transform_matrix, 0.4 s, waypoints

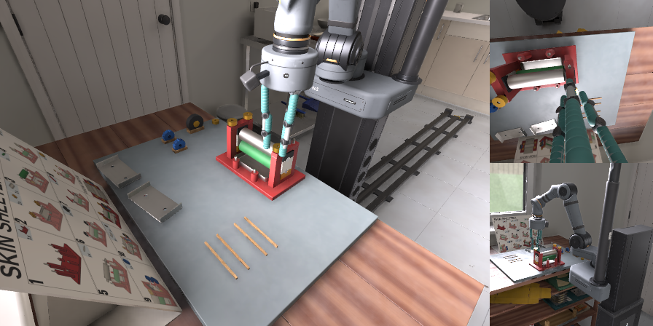R 524 149 149, 0 0 -100, -62 79 0, 34. Base. Camera 914 474 467, -54 -60 -60, -76 65 3
matrix: -0.787 -0.617 0.005 0.524 -0.617 0.787 -0.001 0.149 -0.003 -0.003 -1.000 0.149; gripper: 0.034
base: 0.000 0.000 0.000

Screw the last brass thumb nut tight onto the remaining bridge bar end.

matrix: -0.765 -0.644 0.006 0.522 -0.644 0.765 0.000 0.142 -0.004 -0.004 -1.000 0.169; gripper: 0.041
